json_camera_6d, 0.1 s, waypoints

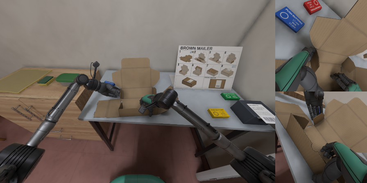R 52 108 546, 0 71 70, -47 -62 63, 70, tips 15 6 124, 22 96 125, 3 86 124, -13 86 121, -27 86 110. L -92 8 556, 92 38 6, 7 -1 -100, 96, tips 15 36 107, 21 -130 107, 4 -131 108, -12 -130 104, -30 -123 85. Base. Head 0 34. Camera 469, 0 -73 -69
{"right": {"position": [0.052, 0.108, 0.546], "rotation": [-0.882, 0.328, -0.337, -0.470, -0.618, 0.630], "gripper": 0.070, "thumb": [0.015, 0.006, 0.124], "index": [0.022, 0.096, 0.125], "middle": [0.003, 0.086, 0.124], "ring": [-0.013, 0.086, 0.121], "little": [-0.027, 0.086, 0.110]}, "left": {"position": [-0.092, 0.008, 0.556], "rotation": [0.380, -0.924, 0.038, 0.074, -0.010, -0.997], "gripper": 0.096, "thumb": [0.015, 0.036, 0.107], "index": [0.021, -0.130, 0.107], "middle": [0.004, -0.131, 0.108], "ring": [-0.012, -0.130, 0.104], "little": [-0.030, -0.123, 0.085]}, "base": [0.000, 0.000, 0.000], "head": [-0.002, 0.601]}

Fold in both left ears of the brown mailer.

{"right": {"position": [0.054, 0.122, 0.560], "rotation": [-0.883, 0.325, -0.339, -0.469, -0.579, 0.667], "gripper": 0.055, "thumb": [0.015, 0.021, 0.124], "index": [0.020, 0.088, 0.126], "middle": [0.004, 0.084, 0.125], "ring": [-0.013, 0.086, 0.121], "little": [-0.028, 0.087, 0.110]}, "left": {"position": [-0.088, 0.030, 0.545], "rotation": [0.450, -0.888, -0.092, 0.089, 0.147, -0.985], "gripper": 0.096, "thumb": [0.015, 0.036, 0.107], "index": [0.021, -0.130, 0.107], "middle": [0.004, -0.131, 0.108], "ring": [-0.013, -0.131, 0.104], "little": [-0.031, -0.125, 0.083]}, "base": [0.000, 0.001, 0.000], "head": [0.002, 0.589]}
